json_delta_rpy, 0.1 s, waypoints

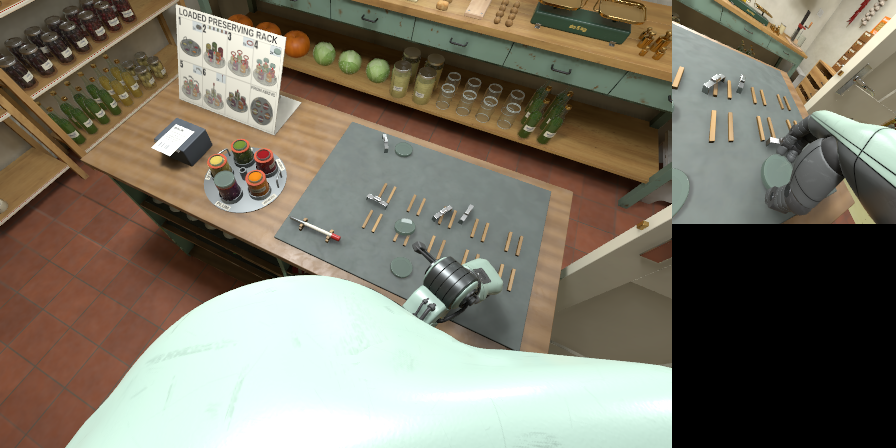R 242 -378 56, 0 -1 -100, 11 -99 1, 51, tips 19 17 149, 31 87 150, 8 87 150, -13 51 68. Head -17 60. Camera 94 -19 796, 48 -14 -87, -29 -96 0

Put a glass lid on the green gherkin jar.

{"arm": {"position": {"x": 102.6, "y": 75.7, "z": 6.2}, "rotation": {"roll": 0.4, "pitch": -0.2, "yaw": 14.7}, "grip": 0.31, "thumb": {"thumb_x": 0.8, "thumb_y": 12.7, "thumb_z": -1.3}, "index": {"index_x": -1.0, "index_y": -8.2, "index_z": -1.8}, "middle": {"middle_x": 0.0, "middle_y": -5.1, "middle_z": -1.2}, "ring": {"ring_x": 0.0, "ring_y": -0.6, "ring_z": 0.4}}, "head": {"pan": 0.5, "tilt": 0.0}}
